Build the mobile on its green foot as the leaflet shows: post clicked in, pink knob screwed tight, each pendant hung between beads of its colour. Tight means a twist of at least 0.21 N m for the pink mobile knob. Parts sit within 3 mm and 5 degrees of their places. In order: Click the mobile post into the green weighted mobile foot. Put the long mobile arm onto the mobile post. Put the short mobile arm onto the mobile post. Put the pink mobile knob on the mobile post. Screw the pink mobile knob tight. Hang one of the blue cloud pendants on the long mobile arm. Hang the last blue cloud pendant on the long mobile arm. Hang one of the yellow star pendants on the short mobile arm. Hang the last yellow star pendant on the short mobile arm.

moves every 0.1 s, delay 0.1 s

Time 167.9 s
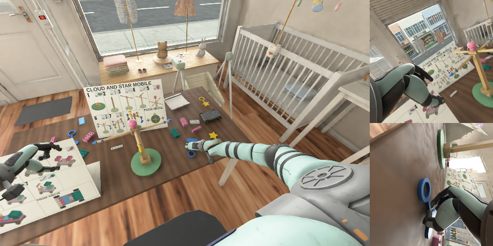C548 R513686370497580560400493504000t514528591i516546592m505536562e578604306 L404604305524590536519532407028t512489605i513433605m505463562e372573199 E475546

Rt501503498i501496497m500500497
hold
Rt501504499i501495499m500500497
Ri500495499
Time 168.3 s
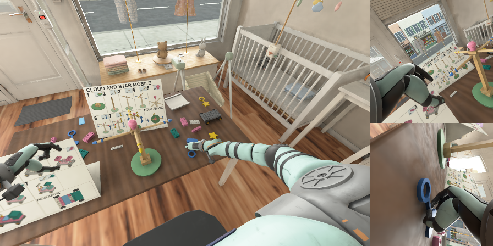C548 R513686370497580560400493504000t514529590i516546591m505536560e578604306 L404604305524590536519532407028t512489605i513433605m505463562e371573198 E475546

hold
R502501499t501504498m500500497
hold
R502499500
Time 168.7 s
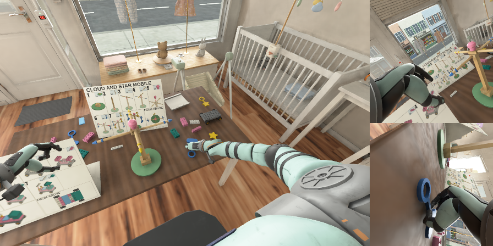C548 R513686370497580560400493504000t514529590i516545592m505536557e578604306 L404604305524590536519532407028t512489605i513433605m505463562e371573199 E475546

R502497500i501495498m500500498
R501494500
R501490499t501503499i501497498m500501499
R501484499t500502499i500498499m500501500
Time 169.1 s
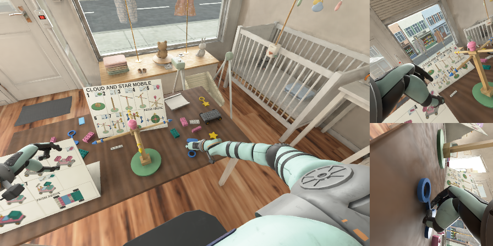C548 R513684370497580560400493504000t515528590i516545592m505536554e579603306 L404604305524590536519532407028t512489605i513433605m505463562e371573198 E475546

R500480499m500500502
R499476496499501501500
R499473491497502503500m500500502
R498473481492505506500
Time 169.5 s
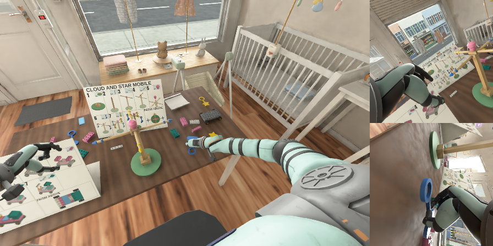C548 R513675369497581559400492505000t514528590i516545592m505537556e586598307 L404604305524590536519532407028t512489605i513433605m505463562e371573198 E475546

R496474471487508509500
R494475464483511512500t501504499i501497498
R492475461480513514500i501496498m500500499
R491475464479513515500
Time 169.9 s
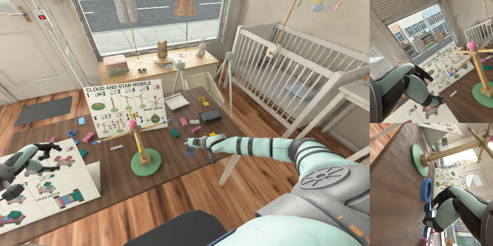C548 R510665355491591541404480522000t514528590i516545592m505537556e595595303 L404604305524590536519532407028t512489605i513433605m505463562e371573198 E475546

R490475470479513515500t501505498m500500498
R490475478479514515500
R491475485479514515500t500505498m500501498
R491474492479513515500
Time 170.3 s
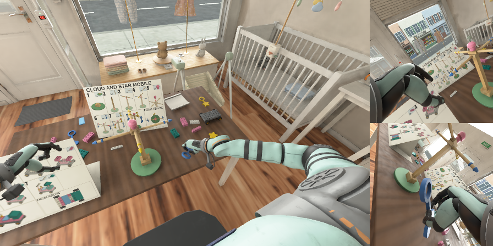C548 R505654343475596514418471549000t515529590i516545592m506537554e600595298 L404604305524590536519532407028t512489605i513433605m505463562e371573198 E475546

R491474498479513515500
R491475505479514515500
R491475512479514515500
R491476519479513515500e496489515
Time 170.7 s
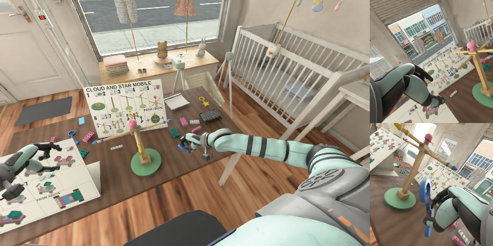C548 R501644342457590494435474571000t514529590i516545592m505538553e600593299 L404604305524590536519532407028t512489605i513433605m505463562e371573198 E475546

R492477525480513515500e494487518
R492479530480513515500
R492482533481513514500
R492489528485510511500t501504498
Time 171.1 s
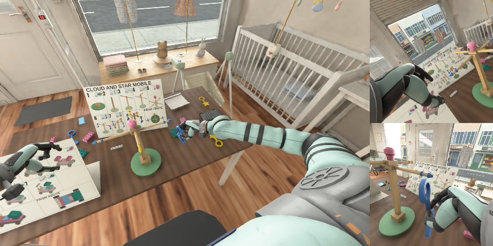C548 R496633354433570477458490590000t514529590i516545592m505538553e596587309 L404604305524590536519532407028t512489605i513433605m505463562e371573198 E475546

R491497519490507507500
R492502508495504504500
R494504500
Rt501503499i500497498
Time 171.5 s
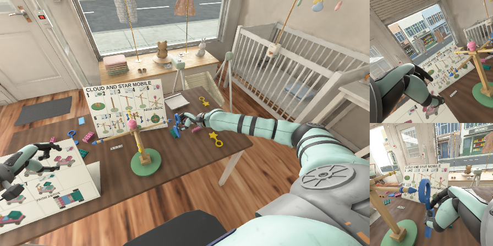C548 R491632361424560474467499594000t514529590i516545592m505538553e592587311 L404604305524590536519532407028t512489605i513433605m505463562e371573198 E475546

R500499499t501502499i500498499m500499502
hold
Rm500499503
hold
